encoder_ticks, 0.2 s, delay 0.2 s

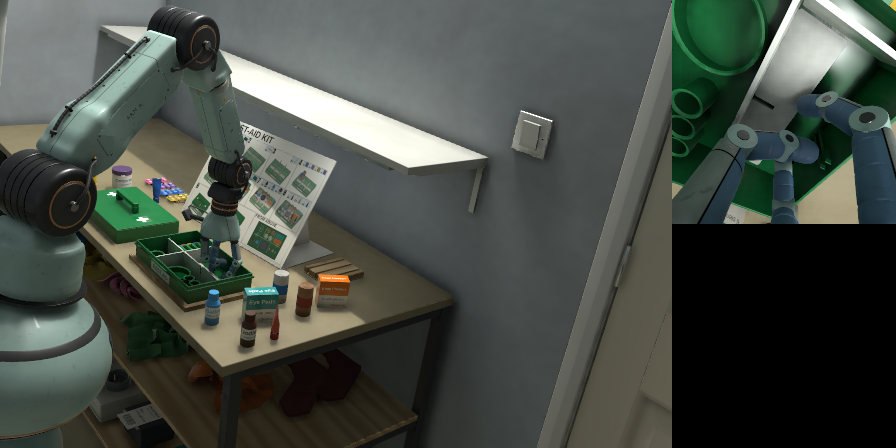R joints -20 38 109 -1 30 21, 407 167 24, -8 0 -100, 100 0 -8, 33, tips 0 21 120, 22 8 145, -25 13 147. Torso joints 286. Base. Camera -371 -1101 779, 62 69 -38, 77 -62 14
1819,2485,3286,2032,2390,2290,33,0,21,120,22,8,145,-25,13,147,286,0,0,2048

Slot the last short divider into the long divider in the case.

1817,2469,3295,2035,2403,2290,23,0,21,120,19,12,146,-12,8,145,285,0,0,2048
